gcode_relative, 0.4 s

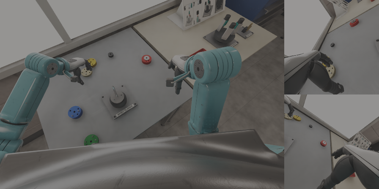R 380 -155 961, -1 0 -100, 100 0 -1, 96, tips 15 -12 123, 21 106 124, 4 106 125. L 509 244 850, 0 1 -100, -95 31 0, 72, tips 15 -3 124, 21 -90 125, 4 -90 125. Base. Camera 125 -5 1358, 44 -4 -90, -9 -100 0

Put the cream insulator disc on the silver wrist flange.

T2 G91 G1 X24.2 Y8.1 Z0.5 A0.0 B0.3 C-28.7 S71.7
